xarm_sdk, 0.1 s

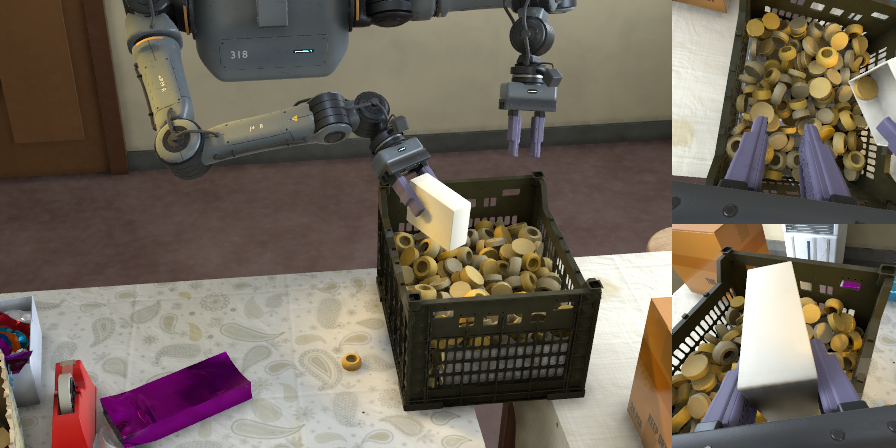R 490 260 301, 73 45 -52, 53 -85 0, 46. L 447 443 375, 46 -10 -88, -2 -99 10, 30. Camera 1982 -47 1284, -82 7 -56, 10 100 -1
right.set_servo_cartesian([490.1, 259.6, 301.1, -180.0, -58.6, 31.7])
right.set_gripper_position(414)
left.set_servo_cartesian([446.8, 442.8, 374.7, 173.4, -27.1, 1.6])
left.set_gripper_position(275)

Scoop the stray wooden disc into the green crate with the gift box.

right.set_servo_cartesian([485.1, 268.0, 292.8, -197.5, -58.5, 47.7])
right.set_gripper_position(326)
left.set_servo_cartesian([446.6, 442.7, 374.7, 173.4, -27.1, 1.6])
